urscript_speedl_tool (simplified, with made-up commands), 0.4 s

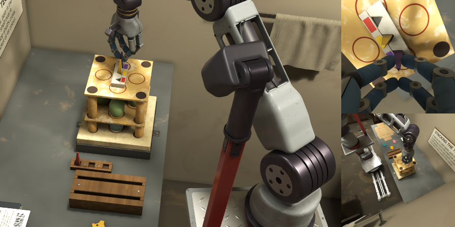R -48 994 1248, 0 100 2, -84 -1 55, 6, tips 18 -10 147, 18 12 147, -18 6 146, -18 -7 146. Base. Camera 2054, 7 70 71, 100 -9 0

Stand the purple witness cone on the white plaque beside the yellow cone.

speedl(in_tool([-0.001, 0.000, 0.005, 0.00, 0.00, 0.00]), a=5)
rq_move(255)
set_thumb([0.000, 0.000, 0.000])
set_index([0.000, 0.000, 0.000])
set_middle([0.000, 0.000, 0.000])
set_ring([0.000, 0.000, 0.000])
set_base([0.000, 0.000, 0.000])
